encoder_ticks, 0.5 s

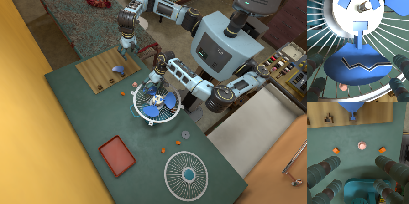R joints 95 63 -80 103 96 -104 -138, 462 -299 298, 0 0 -100, -100 2 0, 44, tips 19 -30 131, 19 30 131, -19 30 131, -19 -30 131. L joints 97 3 -95 91 79 -86 -96, 454 -76 221, 30 2 -95, 95 -8 29, 90, tips 18 53 131, 19 -53 131, -19 -53 131, -19 53 131. Torso joints 717. Base. Camera 781 246 971, -34 -29 -89, -80 59 11
3133,2768,1139,3223,3137,868,476,44,19,-30,131,19,30,131,-19,30,131,-19,-30,131,3146,2082,969,3084,2946,1070,958,90,18,53,131,19,-53,131,-19,-53,131,-19,53,131,717,0,0,2048

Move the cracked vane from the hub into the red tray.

3134,2768,1139,3221,3137,867,474,44,19,-30,131,19,30,131,-19,30,131,-19,-30,131,3139,2078,939,3069,2939,1100,957,91,18,54,131,19,-53,131,-19,-53,131,-19,53,131,716,0,0,2048
